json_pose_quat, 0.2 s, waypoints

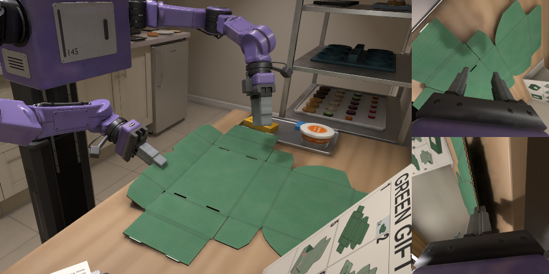R 432 -80 39, 91 7 -42, -42 5 -91, 3. L 606 140 122, 29 -28 -92, 60 -70 40, 53. Base. Camera 868 -621 443, -45 79 -43, 86 51 4
{"right": {"position": [0.432, -0.080, 0.039], "rotation": [0.410, -0.593, 0.597, -0.352], "gripper": 0.003}, "left": {"position": [0.606, 0.140, 0.122], "rotation": [0.184, 0.917, 0.344, 0.087], "gripper": 0.053}, "base": [0.000, 0.000, 0.000]}

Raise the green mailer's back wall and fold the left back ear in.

{"right": {"position": [0.432, -0.081, 0.043], "rotation": [0.414, -0.589, 0.603, -0.344], "gripper": 0.000}, "left": {"position": [0.645, 0.175, 0.109], "rotation": [0.313, 0.928, 0.173, 0.105]}, "base": [0.000, 0.000, 0.001]}
